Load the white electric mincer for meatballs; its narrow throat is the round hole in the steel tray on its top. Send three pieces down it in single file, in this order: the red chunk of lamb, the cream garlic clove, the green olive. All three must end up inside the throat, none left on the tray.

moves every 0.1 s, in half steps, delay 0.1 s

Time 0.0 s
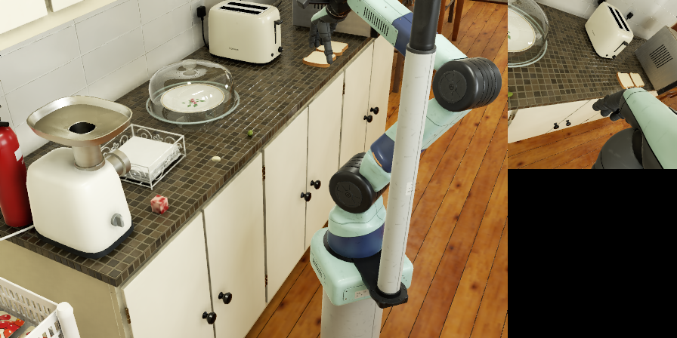C533 R534644615500600500473500596096t515488623i521606624m504606625r487607622l472604602e595622513

hold
Rm500498500
Ri498500500m500481499r500489501l500498501
Ri496500500m500456485r500458494l502476507
Ri495500500m502444462r502436467l506446496
Rm502457456r503448447l507438468
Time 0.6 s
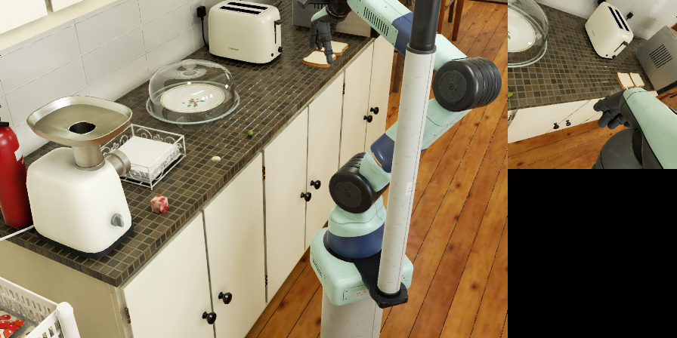C533 R534644615500600500473500596087t515488623i518605624m504574618r487579621l473591608e595622513

Ri498500500m502481468r502476454l504461454
Rm501495486r501496475l502487462
Rm500499493r500500493l500501483
Rt500501500i499499500m500500495r500500496l501500495
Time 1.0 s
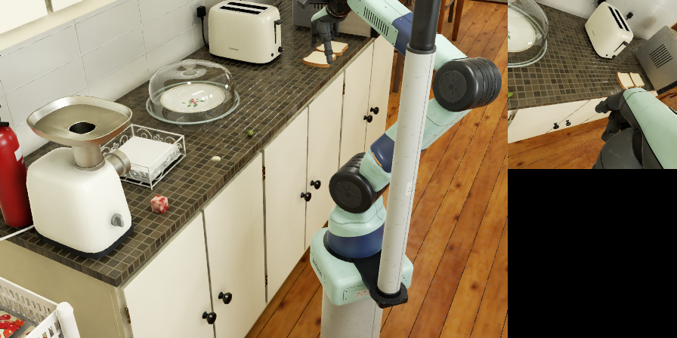C533 R534644615500600500473500596072t515488623i516605624m506543579r490540569l478539563e595622513

R489504494t500511501i499489501l501500498
R475512485t500512501r500500499
R450524471497494503500t500515501i500485501l500500499
R429534458496488504500t500513500i500487500
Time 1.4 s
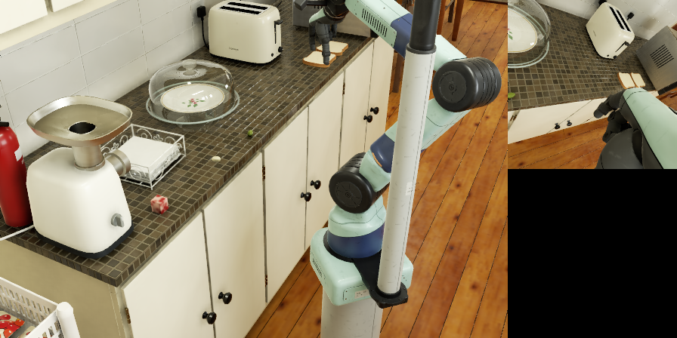C533 R532645613500600500473500596056t515498624i515595625m506544574r490540566l479539560e595622512

R409542446491480508500t500513500i500487500
R398546440489474511500t500506500i500495500e517500523
R392550438487470515500t500517499i501485499m500500497r500501498l500500498e518498533
R389552437487466515500t500504500i501495500m500500499r500500499l501500500e515494541
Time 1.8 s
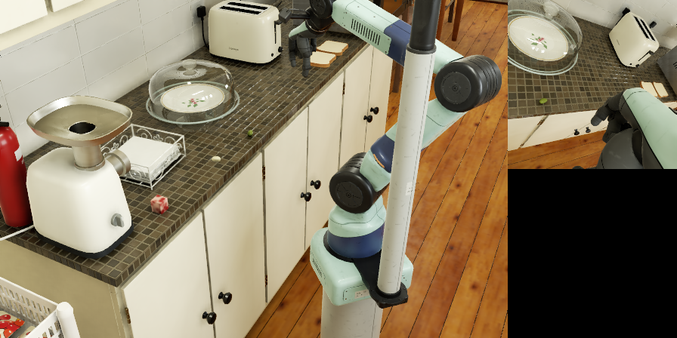C533 R516652604496600495462503592037t515511624i515582625m506544574r490540566l479539560e596622514

R389552437486466517500t500514498i501485498m500500498r500500498l500500498
R389552437486466517500t500495500i500506500m500500502r500500501l500500501
R389550437484466515500l500500501
R389550437486466517500t500492501i499509501
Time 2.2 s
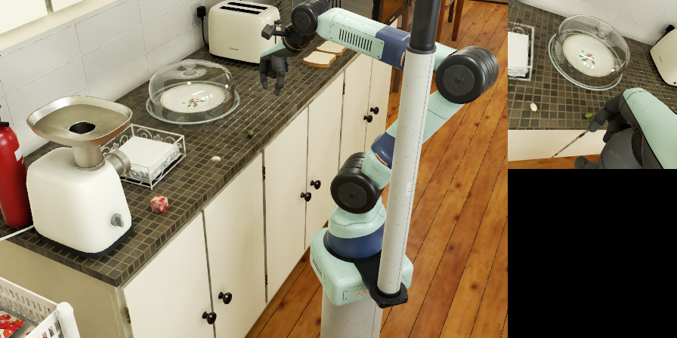C533 R497661593489598485444506583024t515519624i516574625m506544573r490540565l478539559e597620521

R389552437487466515500
R389552437486466517500
R388552436486466517500e455470563
R388552439486466517500e444468566
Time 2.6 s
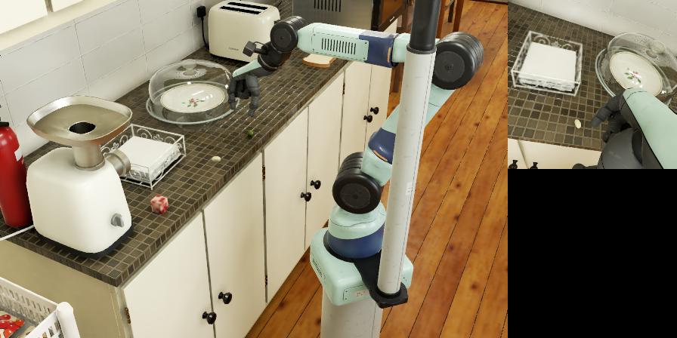C533 R478669582485596475428507569033t515513624i515580625m506544574r490540566l479539560e593616529

R386552437486468517500
R388552439487468515500
R388552439486468517500
R388552439486466517500
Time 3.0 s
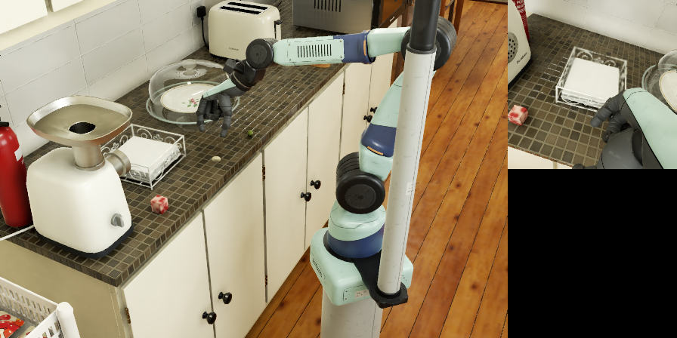C533 R460678571483592464416505553033t515513624i515580625m506544574r490540566l479539560e581611539

R391550442487468515500
R395546446488472514500
R407542450491480511500
R420536458494488508500
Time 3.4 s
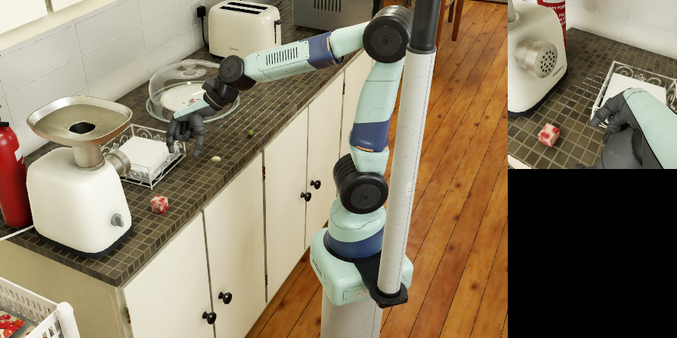C533 R442686560483587454407502537033t515513624i515580625m506544574r490540566l479539560e562607544

R437528466
R451520475
R468512484
hold
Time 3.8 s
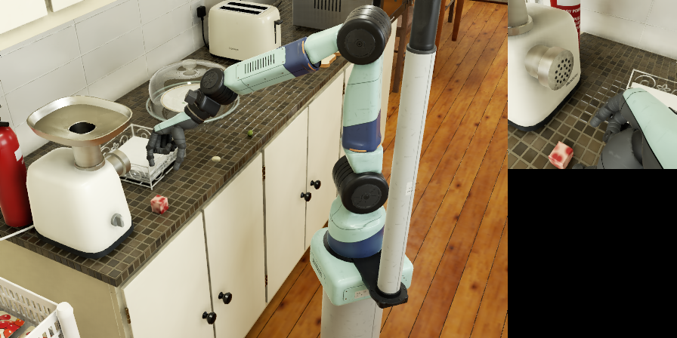C533 R431691554483586452406500533033t515513624i515580625m506544574r490540566l479539560e548606543

R494502497
hold
hold
R499514487499504501500t500501500i500499500
R498528477496510501500
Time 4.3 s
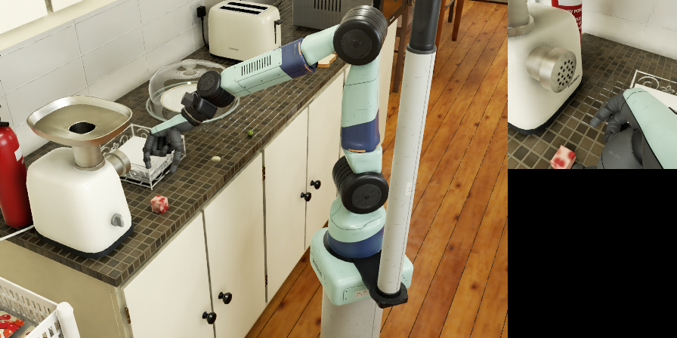C533 R430692554483586452406500534033t515513624i515580625m506544574r490540566l479539560e546607543

R496546465494516503500
R496558462491520503500
R496564465491520503500
R496562473493518504500
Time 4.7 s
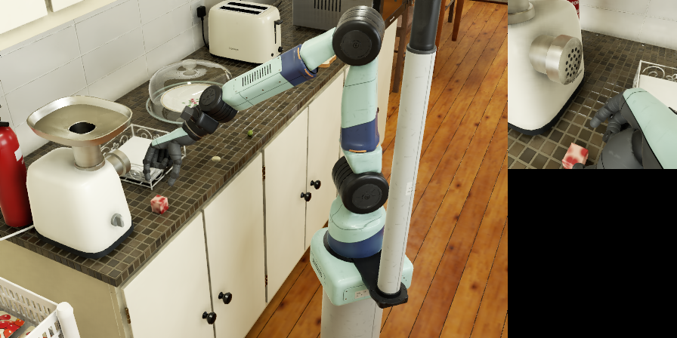C533 R429699548477584450409500542032t515514624i515579625m506544574r490540566l479539560e545607542

R497554483
R497546489499506501500
R497538494
R497526494
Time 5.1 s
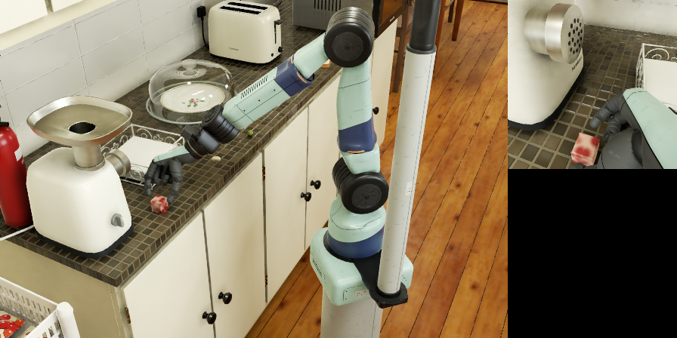C533 R428708545473582450412500548032t515514624i515579625m506544574r490540566l479539560e540607542

R499516499
hold
hold
hold
